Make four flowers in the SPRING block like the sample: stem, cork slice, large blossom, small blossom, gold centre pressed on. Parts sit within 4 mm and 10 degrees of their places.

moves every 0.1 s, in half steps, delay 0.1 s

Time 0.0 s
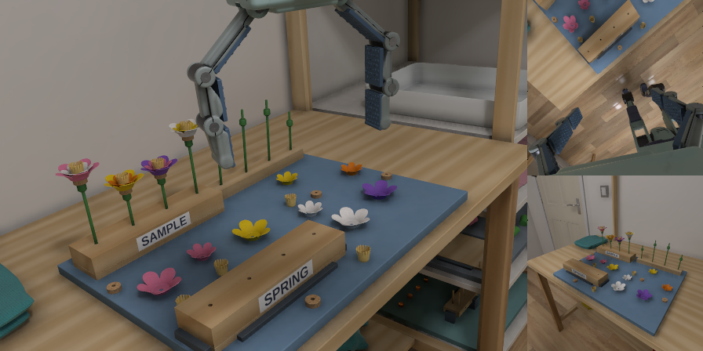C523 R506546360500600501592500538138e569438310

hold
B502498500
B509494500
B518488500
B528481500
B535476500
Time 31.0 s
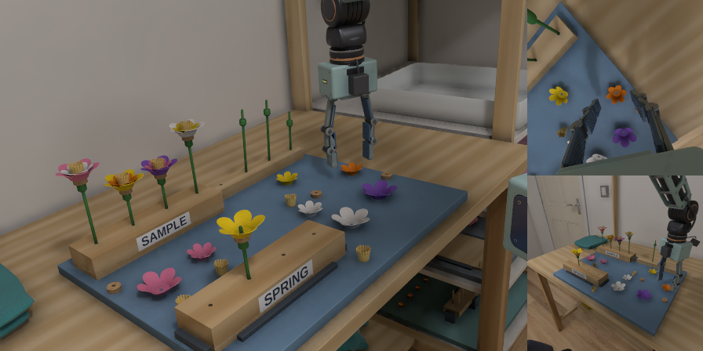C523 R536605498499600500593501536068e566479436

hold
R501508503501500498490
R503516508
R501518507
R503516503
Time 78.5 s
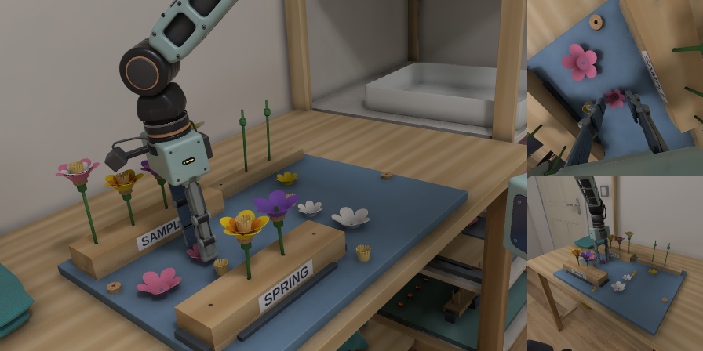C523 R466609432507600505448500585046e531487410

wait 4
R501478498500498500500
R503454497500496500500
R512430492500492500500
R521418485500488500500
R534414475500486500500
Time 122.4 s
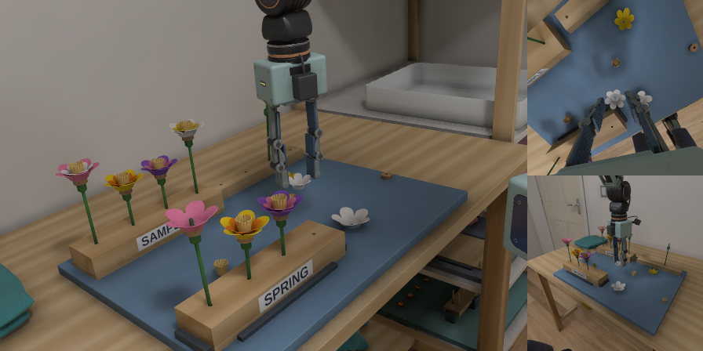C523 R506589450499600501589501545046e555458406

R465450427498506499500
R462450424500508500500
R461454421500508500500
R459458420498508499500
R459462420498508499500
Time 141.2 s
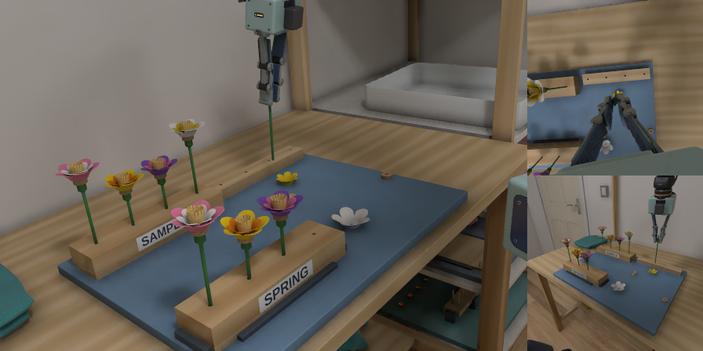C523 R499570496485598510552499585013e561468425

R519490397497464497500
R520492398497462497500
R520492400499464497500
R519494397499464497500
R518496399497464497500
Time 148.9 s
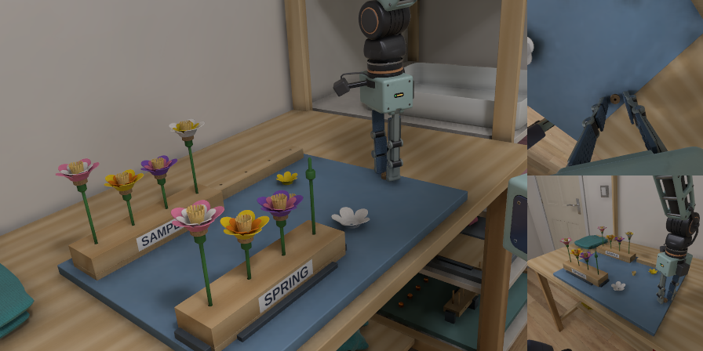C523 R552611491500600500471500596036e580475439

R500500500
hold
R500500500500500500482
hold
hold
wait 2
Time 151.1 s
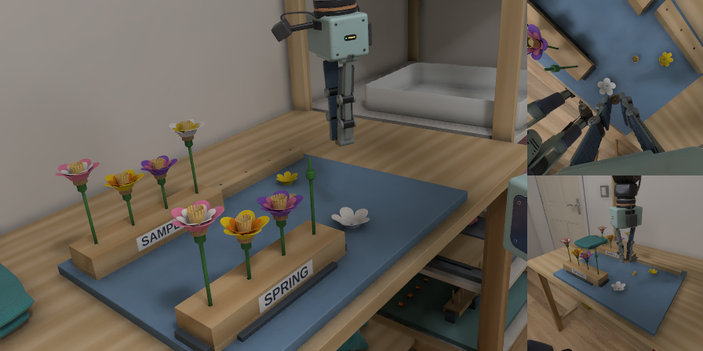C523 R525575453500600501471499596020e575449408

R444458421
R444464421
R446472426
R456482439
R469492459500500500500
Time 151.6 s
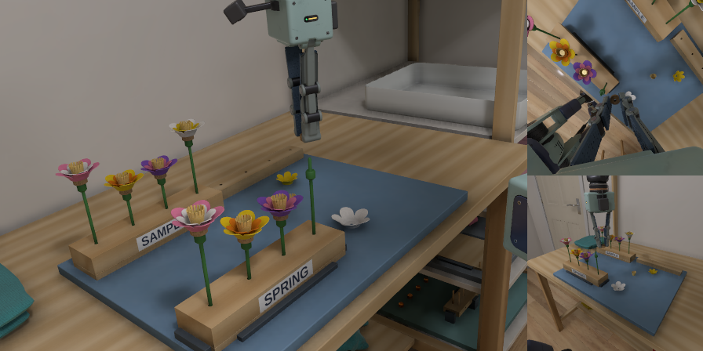C523 R510565432500600501471500596020e573444396

R485498479
hold
R500500500
hold
R501502498
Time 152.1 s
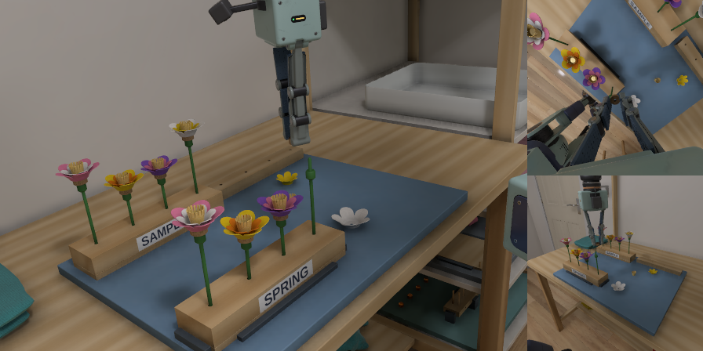C523 R507564428500600501471500596020e572444394

R511506494
R520510489
R520512489
R514514493
R506514496
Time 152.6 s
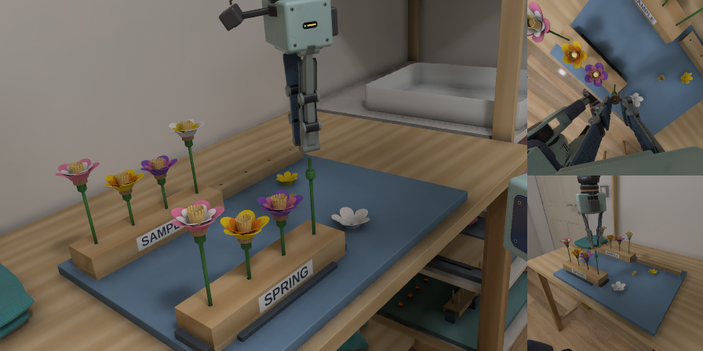C523 R510567426500600500471500596020e573443393

R501512498
R500510500
R500510500
R500514500
R499516502
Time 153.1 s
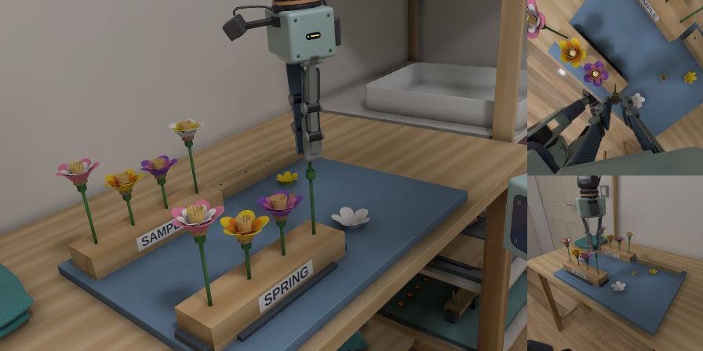C523 R511570425500600500471500596020e572444394

R499516502
R500514500
R500512500
R500508500
R500504500
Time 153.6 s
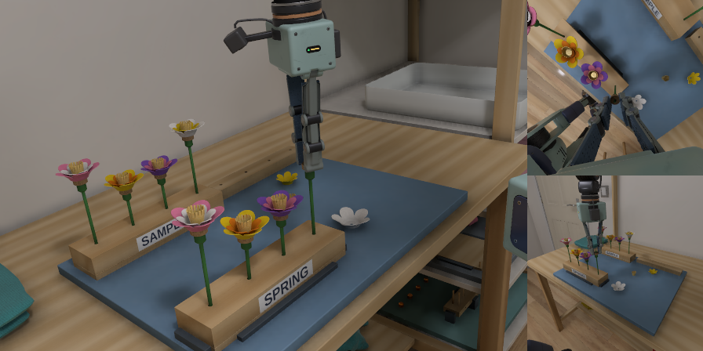C523 R510574425500600500471500596020e570445396

hold
hold
R500500500500500500510
hold
hold
hold
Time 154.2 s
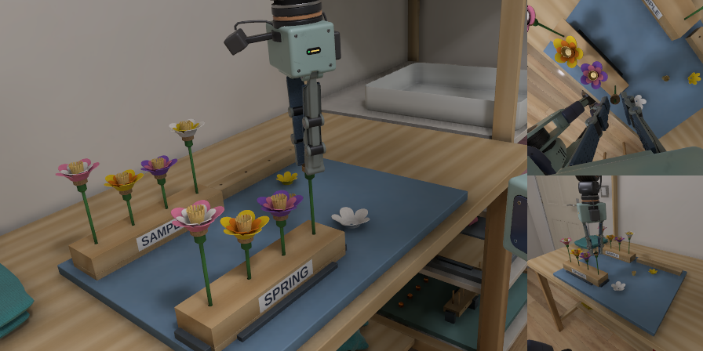C523 R510574425500600500471500596030e570445396

hold
hold
R509494499500500500540
R520492499500500500540
R538508503500502500540
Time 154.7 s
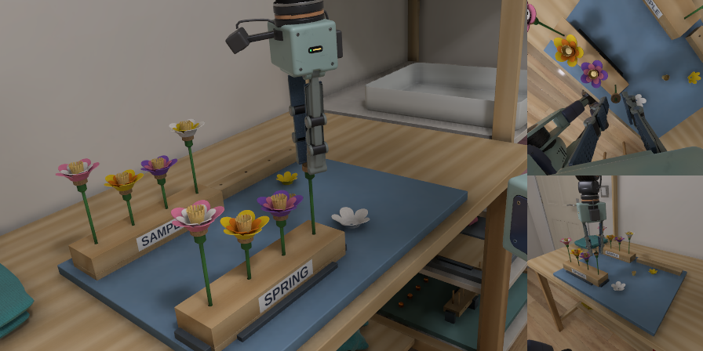C523 R512573425500600500471500596036e571445396

R552532511
R557554526500502500500
R551566538
R538574550500504500500
R523574559
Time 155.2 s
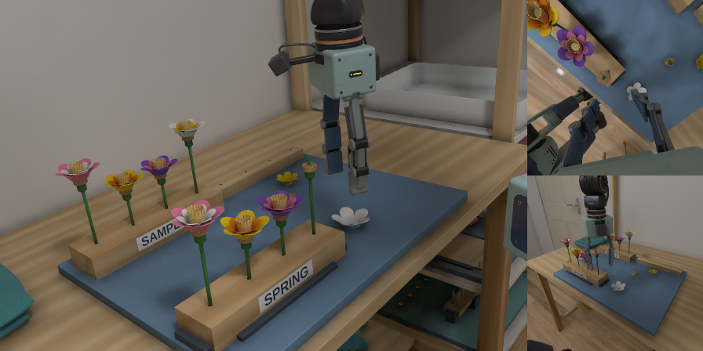C523 R525586432500600500473500596072e572446400

R508570564500502500500
R499564560501502503500
R499552545502502501500
R500536530502502501500
R500518515
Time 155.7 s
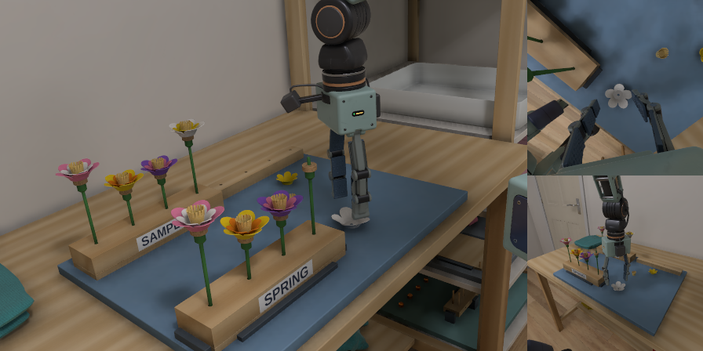C523 R527603446500600500475500597072e566458416

hold
hold
hold
R501514503
R505528504500502500500
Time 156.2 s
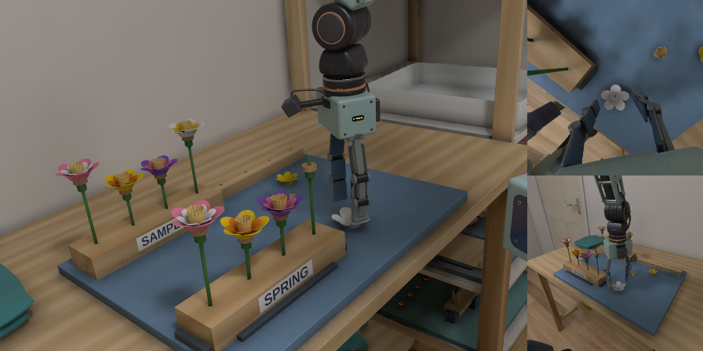C523 R527604447499600500475499597072e565460418

R503528503
R499520502
R500512500
hold
hold
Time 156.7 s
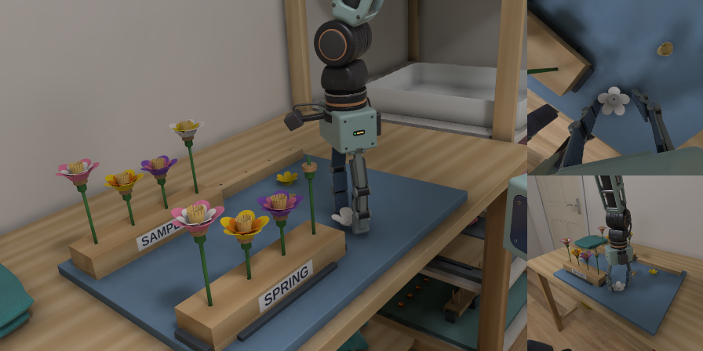C523 R527610448499600500476500597072e563463421

hold
R500500500500500500487
hold
hold
hold
hold
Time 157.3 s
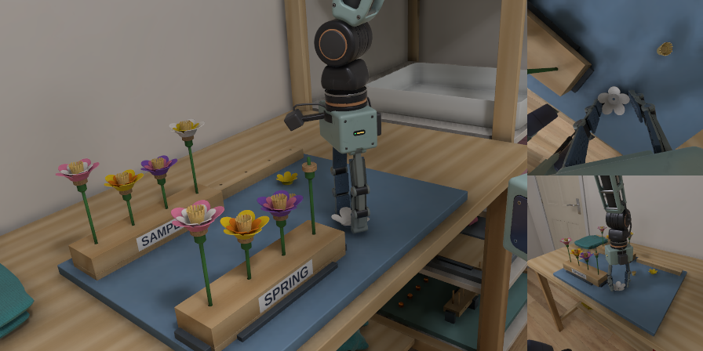C523 R527610448499600500476499597059e563463421

hold
R500478500500502500500
R499452497500504500500
R495424496500512500500
R492408494500518500500
R482402491500520500500
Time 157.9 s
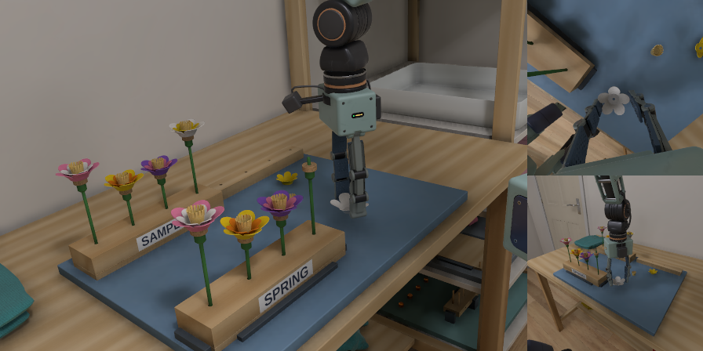C523 R527601448499600501480499598059e567457416

R474402485498520499500
R462402478498522499500
R455410473498522499500
R444420468500522500500
R440438467500518500500
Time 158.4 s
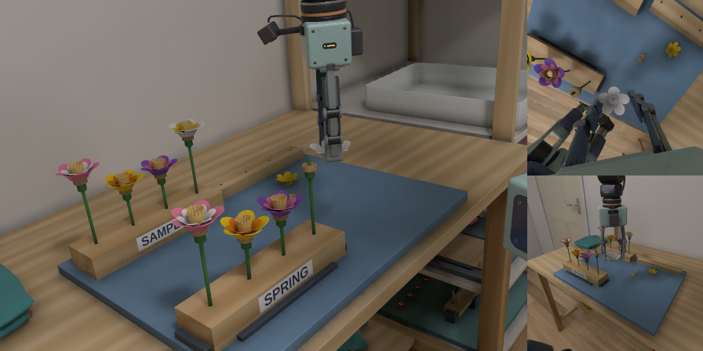C523 R519574443499600501500499600059e573447401

R446460469498514499500
R460480477498510499500
R477494488500506500500
R491498496
hold
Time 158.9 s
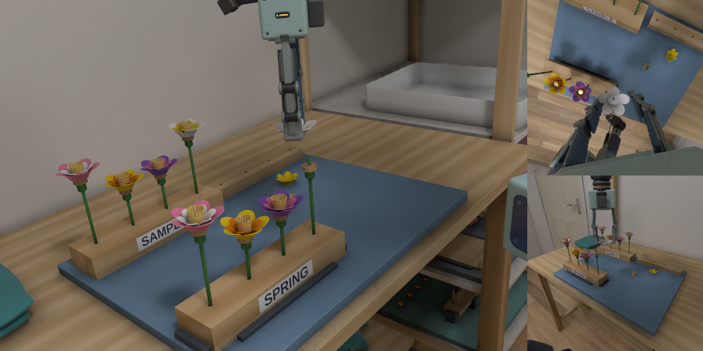C523 R507564436500600501512499599059e570446396

hold
hold
R505502487
R513504473
R517506464
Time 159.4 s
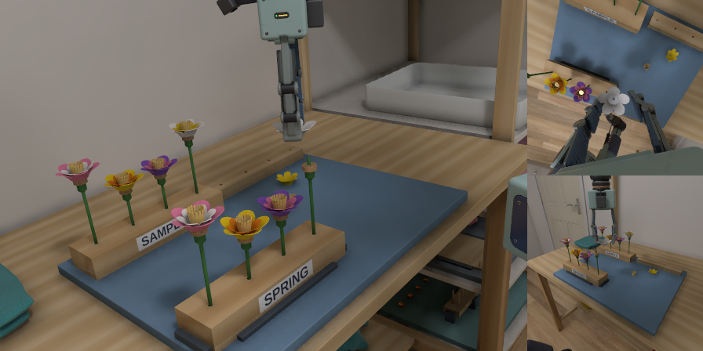C523 R507564435499600500513500599059e570445396

R517510464
R512512470
R508512480
R504512491
R501512498
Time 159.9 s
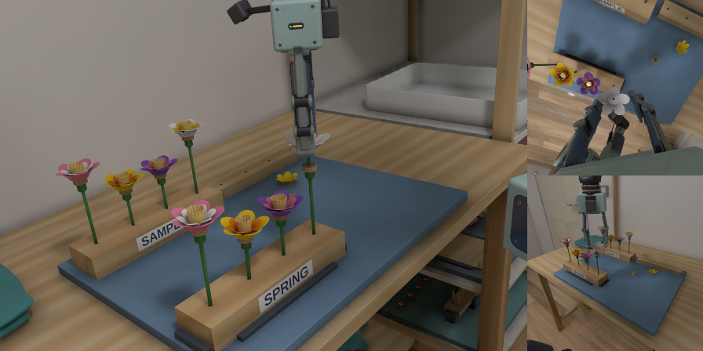C523 R511567427499600501513499599059e573443392

R500510500
R500510500
R500510500
R500512500
R500512500
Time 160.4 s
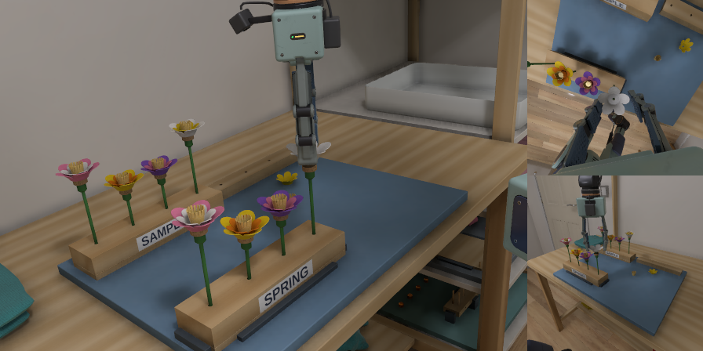C523 R511570427499600501512500599059e571444393

R500510500
hold
hold
hold
R500500500500500500509
hold
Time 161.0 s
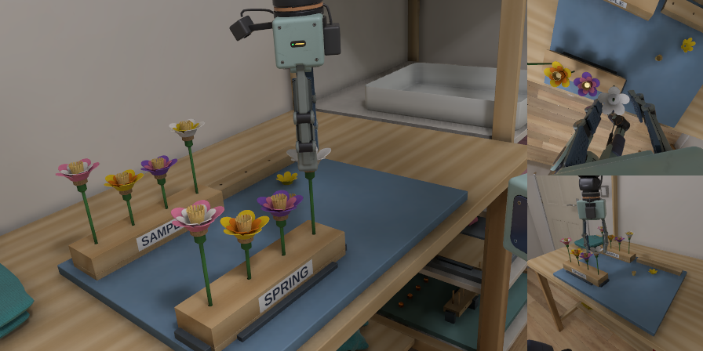C523 R511572427499600501512500599059e570444394

hold
hold
hold
hold
R500478500
R498458504
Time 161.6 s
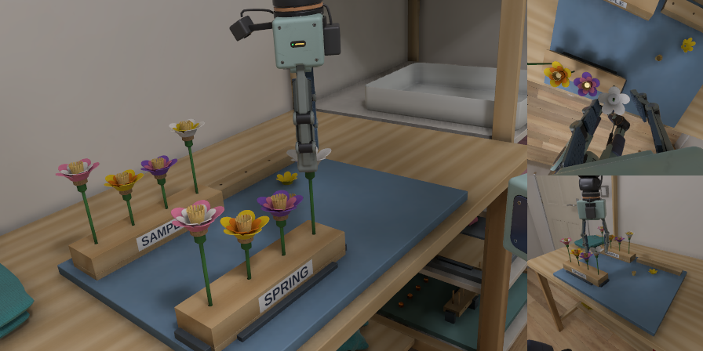C523 R511571427500600500512500599068e570444394

R499452519
R495460539
R492478566
R490496587e476522538
R487514594500498500500
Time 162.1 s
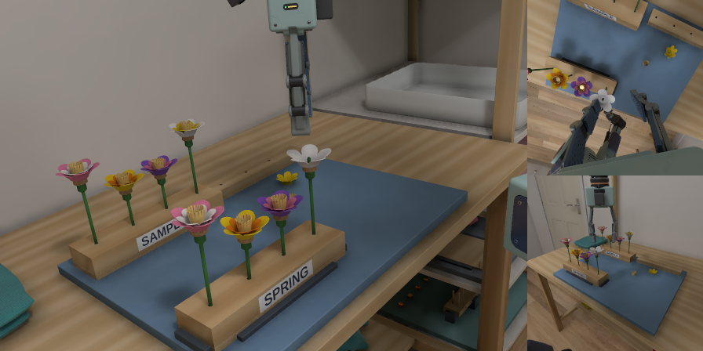C523 R509561438499600501513500599068e573444394

R486526596
R489534599
R488540597
R488546592502498501500
R489552591
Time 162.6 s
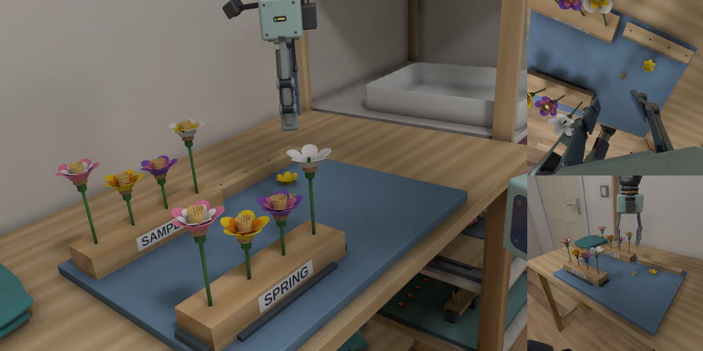C523 R506570464500600500511500599068e564455410

R488558586
R487562583
R489568578502498501500
R491576570
R492580557
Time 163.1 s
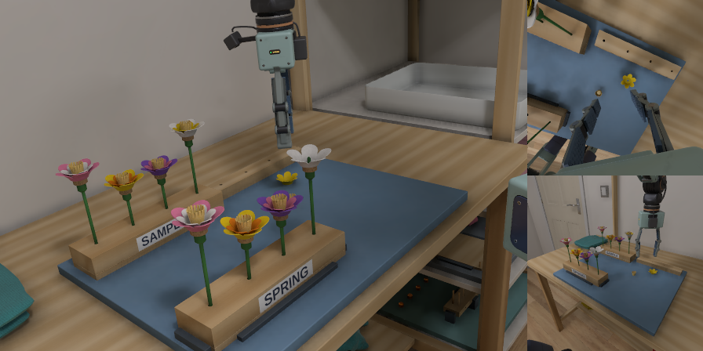C523 R504587486501600500510500600068e557474427

R492580544
R495568528
R497548514
R498524504
R498508499
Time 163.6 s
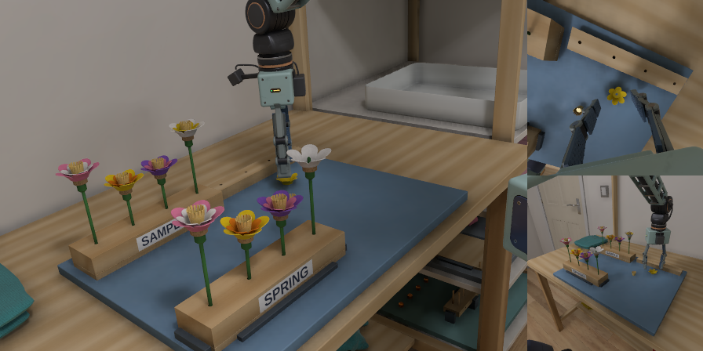C523 R503604495500600500510500600068e553491436

hold
hold
R501508503499498502490
R502518505
R502520505500500500500
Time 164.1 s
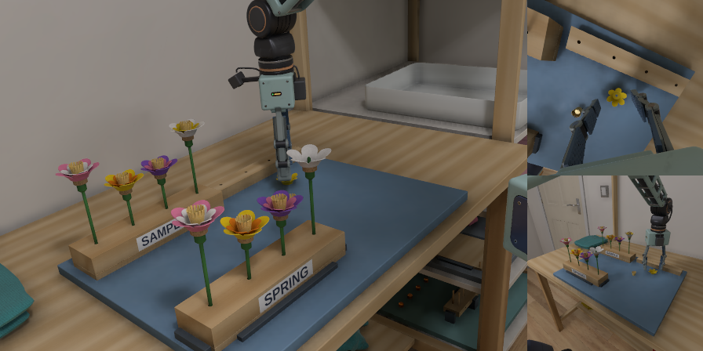C523 R503606495499600500509500600066e553492436

R499514502
R500508500
hold
hold
hold
R500500500500500500488
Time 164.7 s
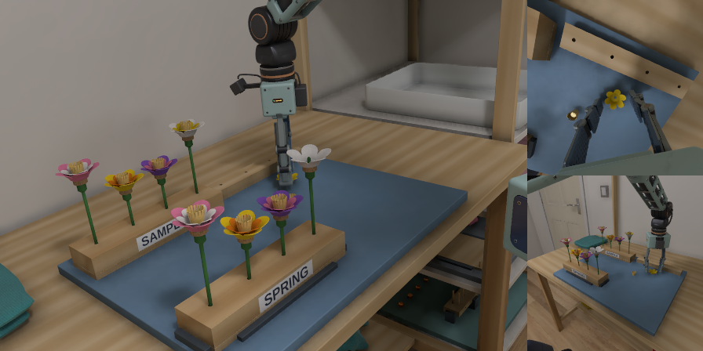C523 R503609496500600500509500600058e553494437

hold
hold
hold
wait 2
R500484494
R501464483
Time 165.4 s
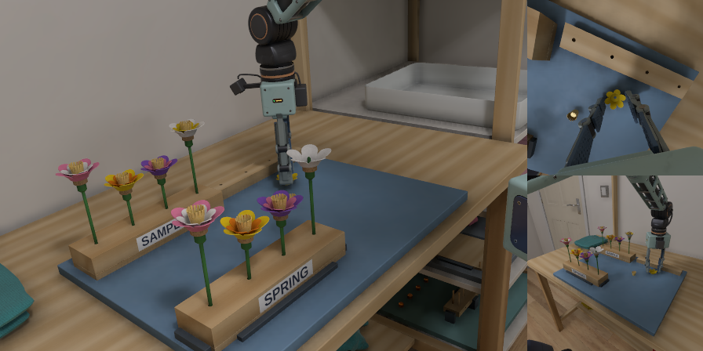C523 R503609496500600500509500600046e553494437

R502446464500502500500
R505440446500504500500
R506436433500506500500
R507436430498506499500
R508436428498506499500
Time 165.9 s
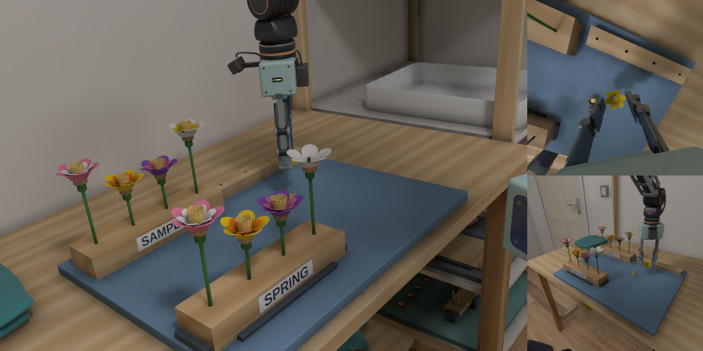C523 R504595485499600501512499599046e556478429

R506438427
R505438424498504499500
R505440424498506499500
R508442423498506499500
R508444423498504499500
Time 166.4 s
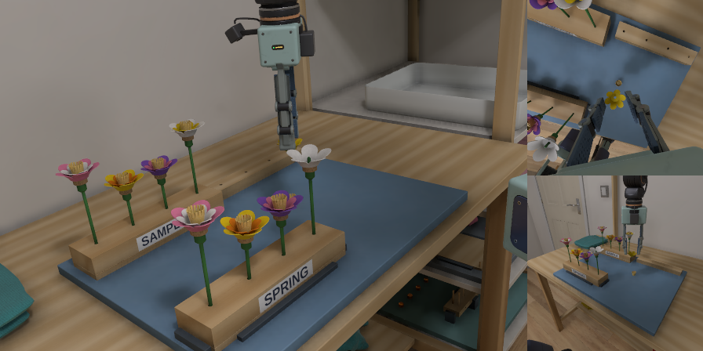C523 R505578464499600501517499599046e561459414

R507446421499504497500
R508450419499506497500
R507458421498506499500
R507470425498504499500
R505488440498502499500
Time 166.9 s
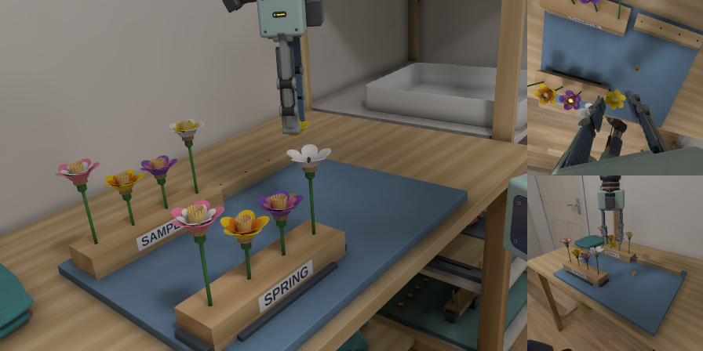C523 R507564443499600501522499598046e569447398

R502500458498502499500
R500504478
hold
hold
hold
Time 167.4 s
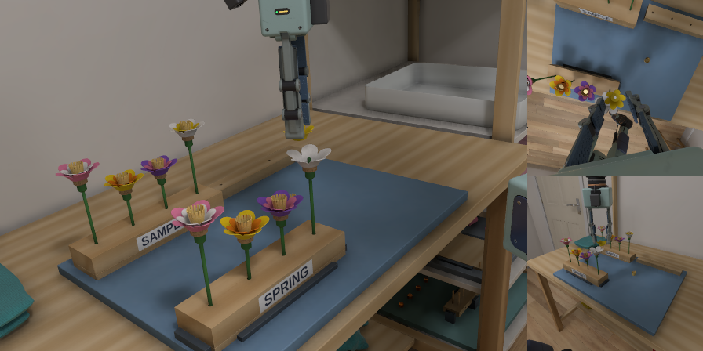C523 R508562433499600501523499597046e571444392

hold
R507504483
R514508467
R513512464500498500500
R510516476
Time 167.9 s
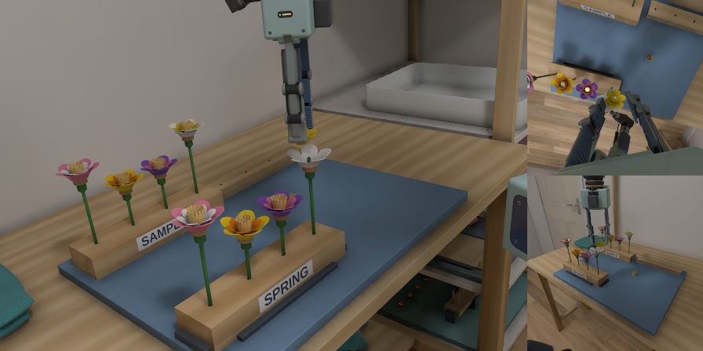C523 R509563429499600500523500597046e572443391

R505516489
R502512496
R500512500
R500512500
R500508500
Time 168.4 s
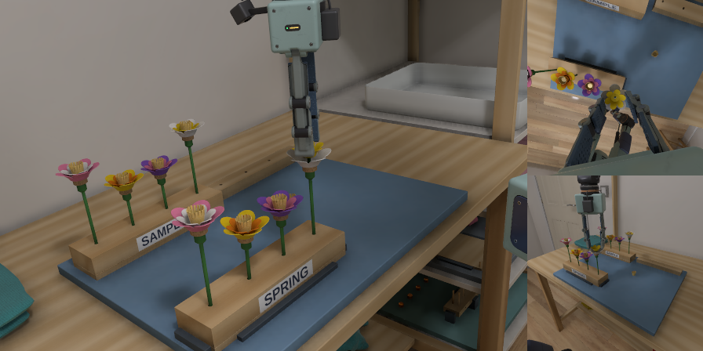C523 R510567426499600500522500597046e572443390

hold
hold
hold
R500500500500500500509
hold
hold
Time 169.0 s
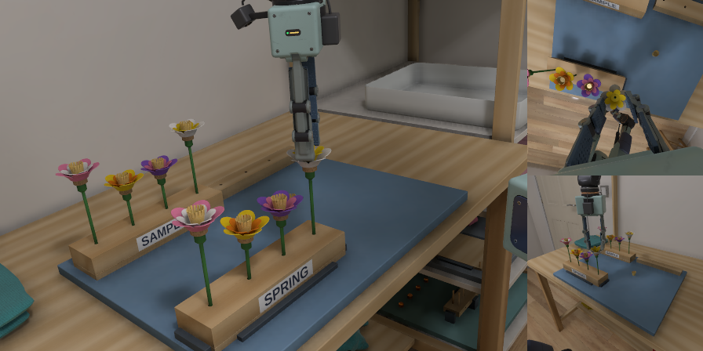C523 R511568426499600500522500597048e571443391

hold
hold
hold
R499488508
R497476518500502500500
R493476543500510500500
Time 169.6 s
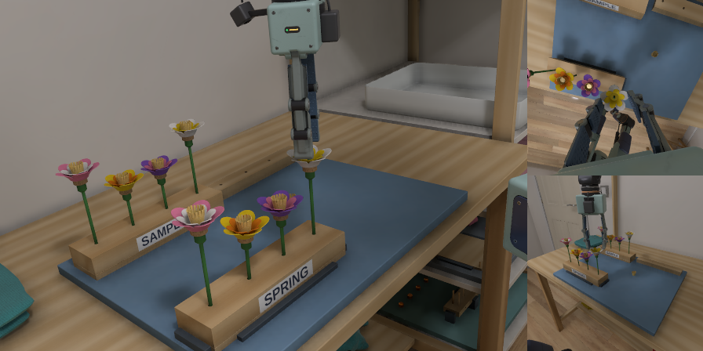C523 R510566427499600500522500597055e572443391

R490488567500516500500
R486502587500518500500
R483514595500520500500
R483528595500522500500
R484542591502524501500
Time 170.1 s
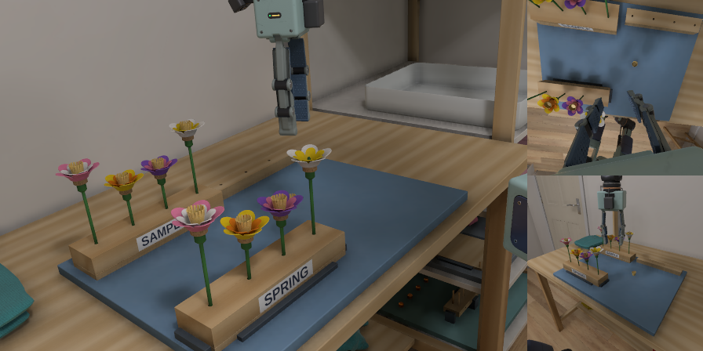C523 R507566448500600500538500593055e567448399

R486556581502524501500
R489570569502522501500
R489584554502522501500
R492592540502522501500
R495592524502520501500
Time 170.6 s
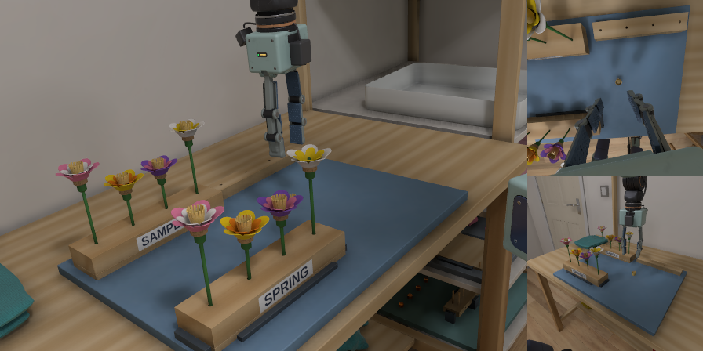C523 R504584467500600500557500582055e557462415

R498588514502520501500
R500570506501516503500
R499548502501510503500
R500524500502506501500
hold
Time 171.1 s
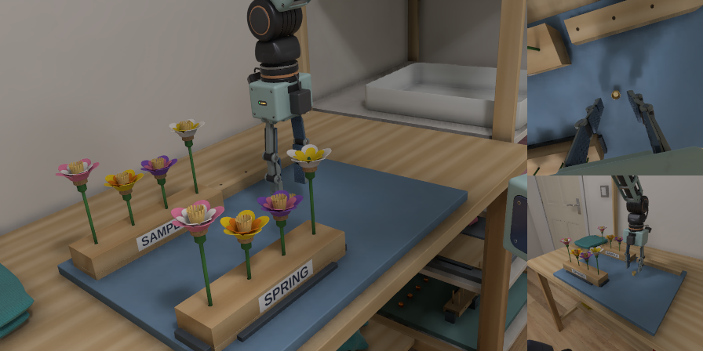C523 R504603470499600500568500573055e550474422

hold
hold
R501510503500500500481
R500518506
R500520506
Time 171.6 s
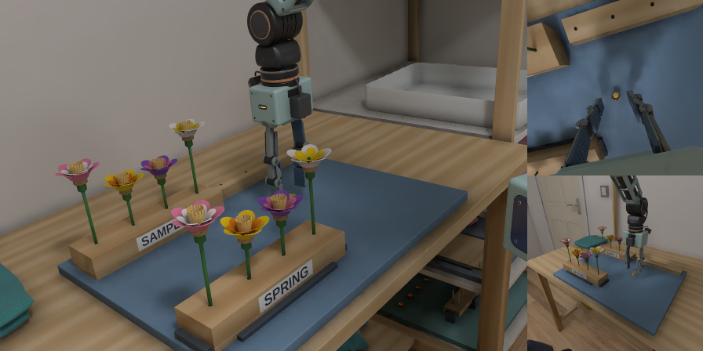C523 R504605470500600500568500573049e550475422

R501516503
R500508500
hold
hold
R500500500
R500500500500500500482
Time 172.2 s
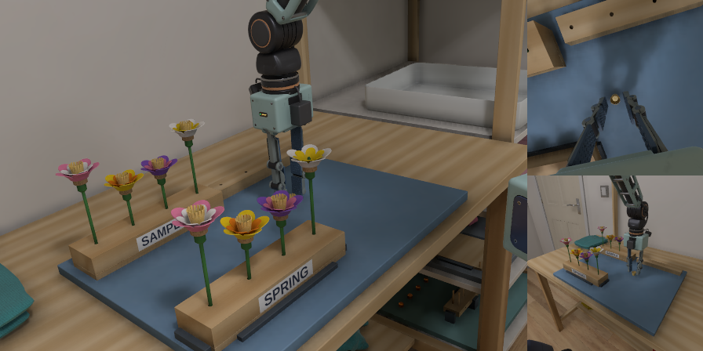C523 R504608470499600500568500573036e549477423

hold
hold
hold
R500496500
R501478498
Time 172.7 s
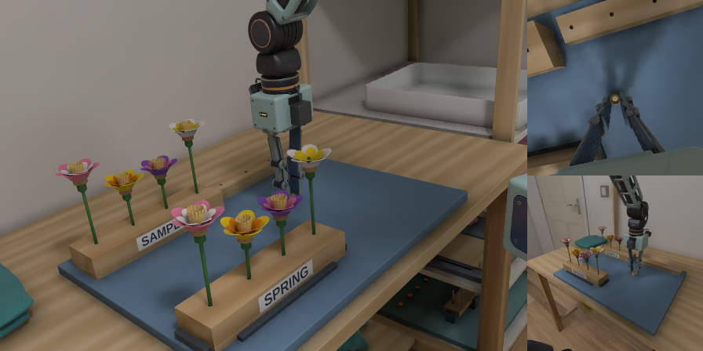C523 R504607470500600500568500573020e549477423

R500456494500500500497
R502430484
R506414470
R509410456
R511412446
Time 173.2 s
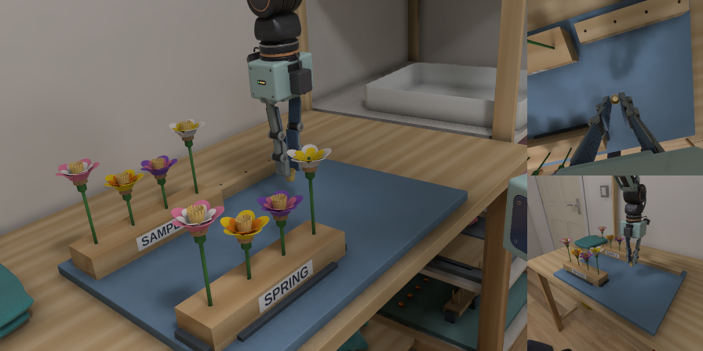C523 R505591466499600501568500573020e553467417

R513416438
R513420432
R513426427
R514432424
R515442422
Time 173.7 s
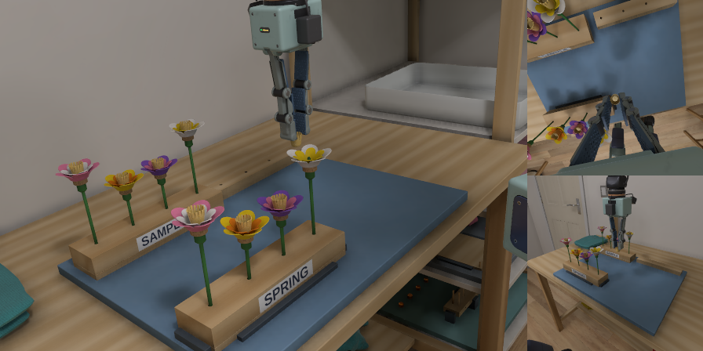C523 R508569448499600501568500573020e563450401

R516454424
R512478440
R508498456
R503506477
hold
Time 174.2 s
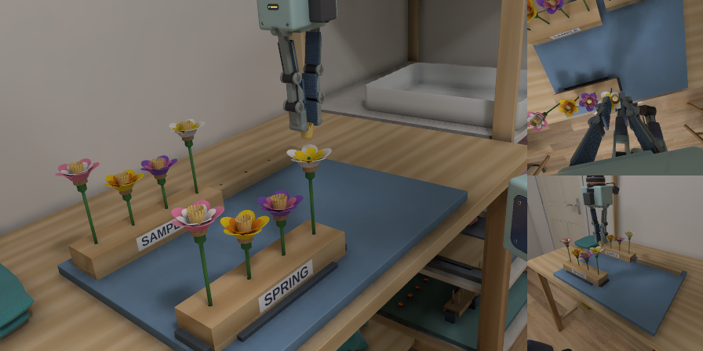C523 R511561431499600501568500573020e572442389

R500500500
hold
R501500498
R499504487
R499510476
R499514476
